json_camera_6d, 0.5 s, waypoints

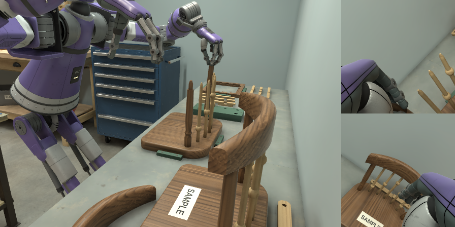R -80 -129 574, -2 94 34, 93 14 -33, 96, tips 15 -12 123, 21 106 124, 4 106 125, -13 107 122. L 163 -208 1053, 5 94 33, -81 -16 57, 5, tips 14 -36 124, 23 -53 125, 6 -59 126, -10 -38 58. Base. Camera 448, 2 -94 -35
{"right": {"position": [-0.080, -0.129, 0.574], "rotation": [0.356, -0.312, 0.881, 0.934, 0.141, -0.328], "gripper": 0.096, "thumb": [0.015, -0.012, 0.123], "index": [0.021, 0.106, 0.124], "middle": [0.004, 0.106, 0.125], "ring": [-0.013, 0.107, 0.122]}, "left": {"position": [0.163, -0.208, 1.053], "rotation": [-0.591, 0.291, -0.752, -0.805, -0.156, 0.572], "gripper": 0.005, "thumb": [0.014, -0.036, 0.124], "index": [0.023, -0.053, 0.125], "middle": [0.006, -0.059, 0.126], "ring": [-0.010, -0.038, 0.058]}, "base": [0.000, 0.000, 0.000]}

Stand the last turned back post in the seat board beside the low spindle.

{"right": {"position": [-0.080, -0.129, 0.574], "rotation": [0.356, -0.312, 0.881, 0.934, 0.141, -0.328], "gripper": 0.096, "thumb": [0.015, -0.012, 0.123], "index": [0.021, 0.106, 0.124], "middle": [0.004, 0.106, 0.125], "ring": [-0.013, 0.107, 0.122]}, "left": {"position": [0.168, -0.198, 1.056], "rotation": [-0.591, 0.291, -0.752, -0.805, -0.156, 0.572], "gripper": 0.000, "thumb": [0.014, -0.044, 0.121], "index": [0.023, -0.051, 0.124], "middle": [0.006, -0.055, 0.124], "ring": [-0.010, -0.039, 0.059]}, "base": [0.000, 0.000, 0.000]}
